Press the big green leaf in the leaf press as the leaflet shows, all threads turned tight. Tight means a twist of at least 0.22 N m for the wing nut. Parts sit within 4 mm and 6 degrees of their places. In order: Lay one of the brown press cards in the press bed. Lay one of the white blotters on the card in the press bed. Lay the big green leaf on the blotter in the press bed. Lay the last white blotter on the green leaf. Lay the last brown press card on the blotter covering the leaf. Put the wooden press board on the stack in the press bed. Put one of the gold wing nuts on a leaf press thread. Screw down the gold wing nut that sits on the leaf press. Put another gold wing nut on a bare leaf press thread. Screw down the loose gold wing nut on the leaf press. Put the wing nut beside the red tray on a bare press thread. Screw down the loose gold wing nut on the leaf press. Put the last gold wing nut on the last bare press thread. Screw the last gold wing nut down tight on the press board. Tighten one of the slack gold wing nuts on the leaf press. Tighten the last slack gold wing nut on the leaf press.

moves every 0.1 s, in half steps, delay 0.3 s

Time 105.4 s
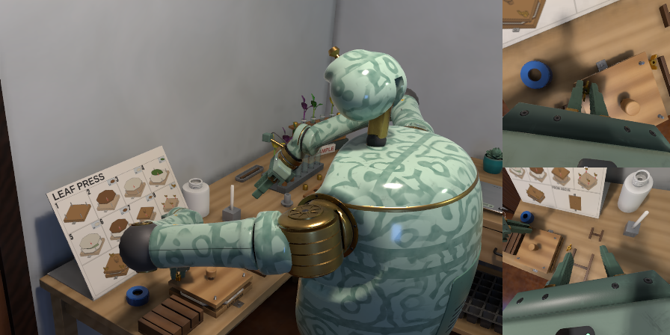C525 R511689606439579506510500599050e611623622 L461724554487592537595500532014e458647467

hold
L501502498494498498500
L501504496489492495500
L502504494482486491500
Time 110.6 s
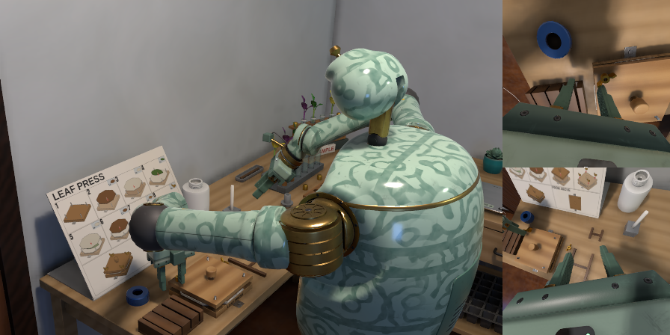C525 R512689606439579506510500599050e611623622 L457724543500600500582500558042e460643476

L486498535
L507500527
L524498524
L532498519
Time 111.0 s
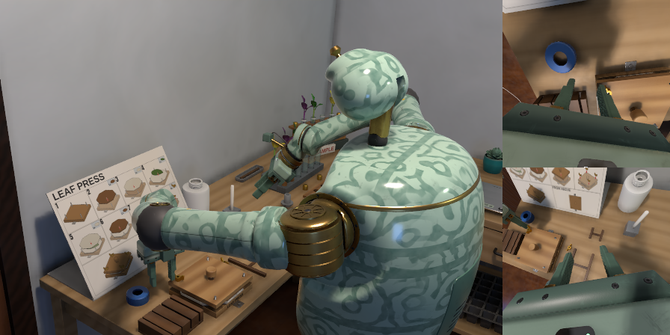C525 R512689606439579506510500599050e611623622 L451724550501600499582500558042e464645483

L531498509
L532498490
L533498464e474482468
L532498455
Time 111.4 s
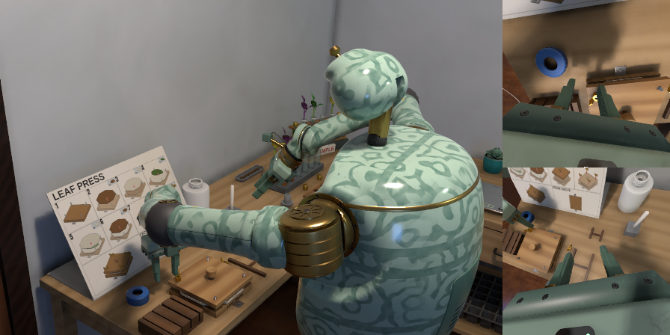C525 R511689606439579506510500599050e611623622 L455724554500600500582500558042e466645486

L516498459
L494500471
L476500476
L468500481
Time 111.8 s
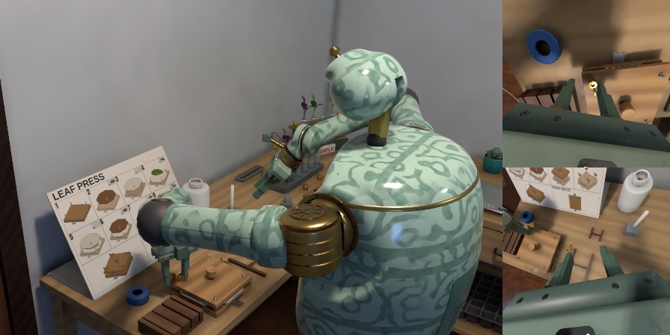C525 R512689606439579506510500599050e611623622 L461724548500600500582500558042e461642479

L470500489
L469500508
L467500534
L473500544
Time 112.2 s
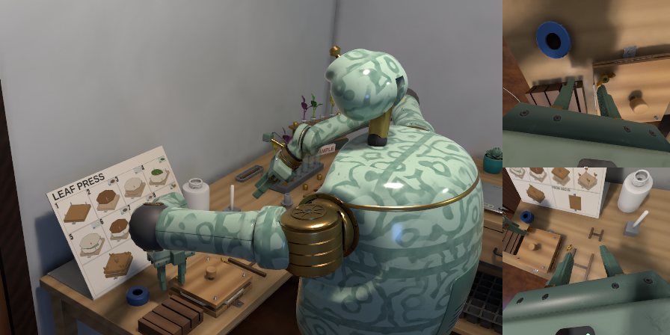C525 R512689606439579506510500599050e611623622 L457724543500600500582500558043e460643476

L485498537
L507498527
L524498524
L527498520
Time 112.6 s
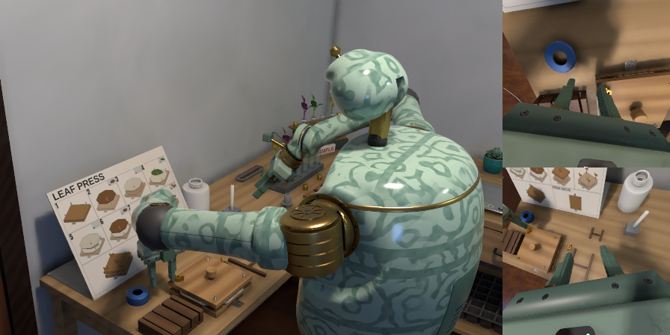C525 R512689606439579506510500599050e611623622 L451724550501600499582500557042e464645484

hold
L509500505
hold
hold
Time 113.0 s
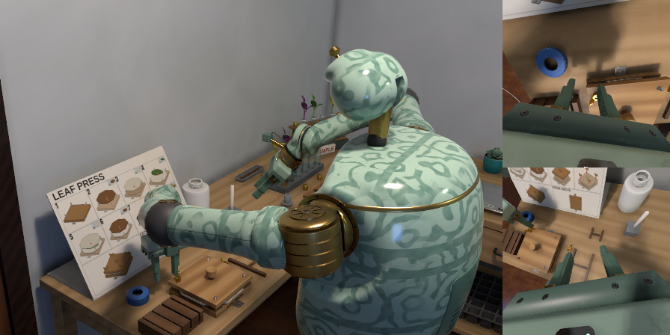C525 R511689606439579506510500599050e611623622 L454724554500600499582500558042e466646487

L509500496
L519500493
L530498473e480484476
L535498456e472478461
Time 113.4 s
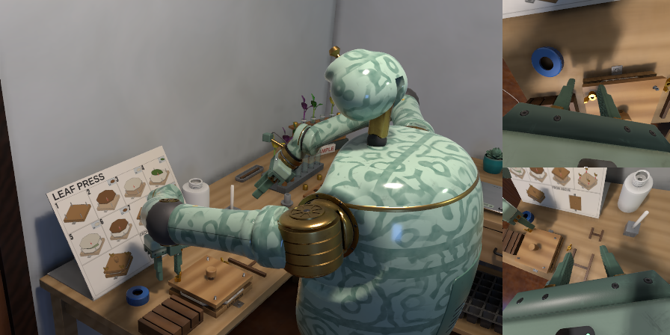C525 R512689606439579506510500599050e611623622 L455724554500600500582500558042e466646486

L523498455
L507498469
L498498487
hold
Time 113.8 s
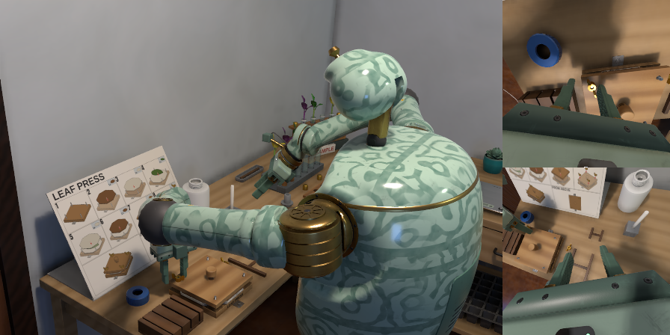C525 R512689606439579506510500599050e611623622 L461724548500600500582500558042e462642480

hold
hold
L499484498
L497466495
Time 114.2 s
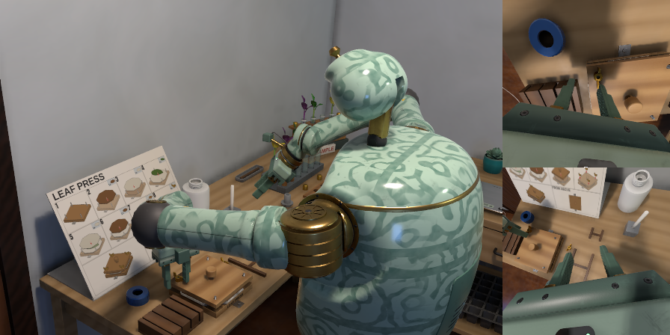C525 R512689606439579506510500599050e611623622 L461724546500600500582500558043e461642478

L494446486507502504500
L488436470512502508500
L476436447521504512500
L468444431527508516500
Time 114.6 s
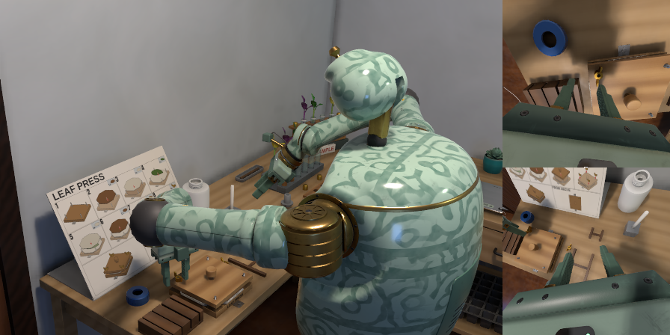C525 R512689606439579506510500599050e611623622 L460720545500600500582500557042e459638475

L467450426531508517500
L469452427531508517500
L469452427531508517500
L466452424532508518500
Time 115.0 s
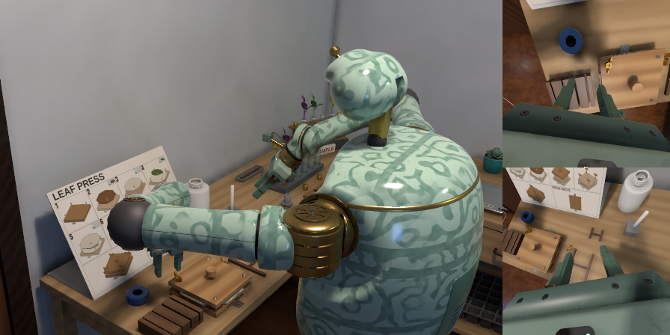C525 R512689606439579506510500599050e611623622 L455707533489598518584499554042e452631451

L466452422532508519500
L467452426530508519500
L476464445521506512500
L485476465514504508500
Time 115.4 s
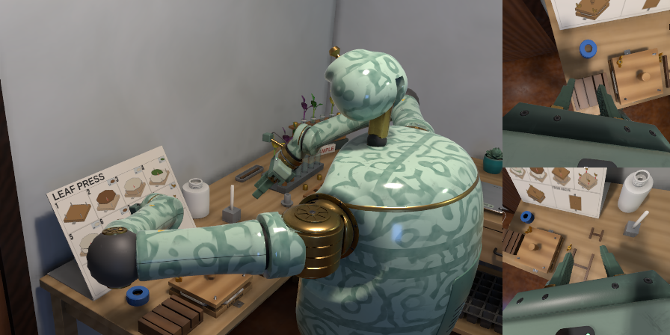C525 R512689606439579506510500599050e611623622 L448696517479589541587499548042e456631420

L492488483
hold
L500500500
hold
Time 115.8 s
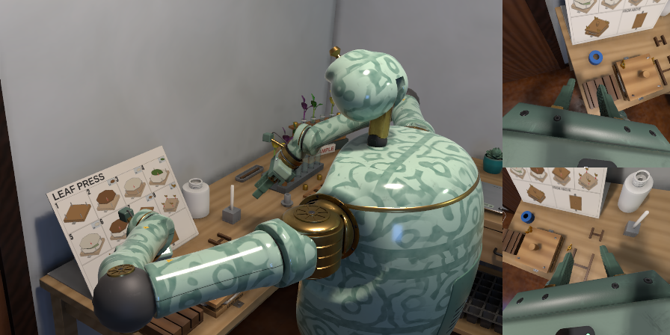C525 R512689606439579506510500599050e611623622 L443689507473579555589500545042e463631405

hold
B504495500
B511486501
L499500504500500500500 B517478502
B520474502
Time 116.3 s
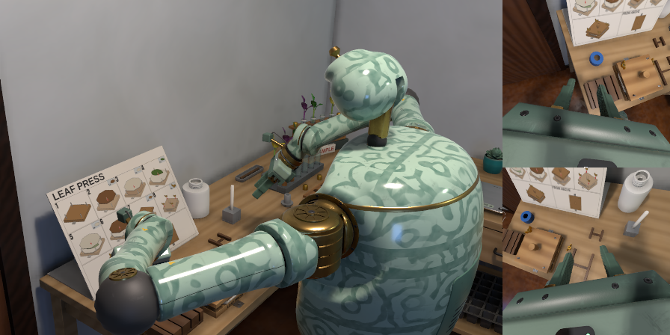C525 R512689606439579506510500599050e611623623 L443689506473579555589500545042e463631406

B520475502
B516481502
B508490501
hold
